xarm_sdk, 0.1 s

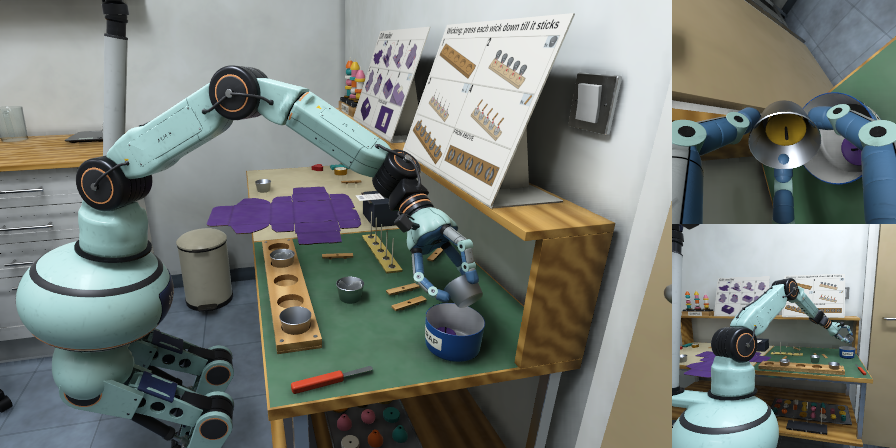R 590 -468 124, 20 -80 -56, -17 54 -83, 48, tips 0 -31 146, 28 16 146, -28 16 146. Base. Camera 249 -1064 503, 19 91 -38, 98 -21 -1
arm.set_servo_cartesian([590.3, -468.3, 124.3, -124.1, -1.4, -164.9])
arm.set_gripper_position(284)
arm.move_thumb(0.0, -30.9, 146.3)
arm.move_index(27.8, 15.7, 146.3)
arm.move_middle(-28.5, 15.7, 146.1)
base.move(0.0, 0.0, 0.0)

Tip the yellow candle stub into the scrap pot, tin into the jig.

arm.set_servo_cartesian([602.0, -490.0, 118.2, -108.4, -0.1, -165.3])
arm.set_gripper_position(196)
arm.move_thumb(0.0, -23.7, 143.9)
arm.move_index(17.2, 9.7, 142.4)
arm.move_middle(-18.1, 10.8, 143.0)
base.move(0.0, 0.2, 0.0)
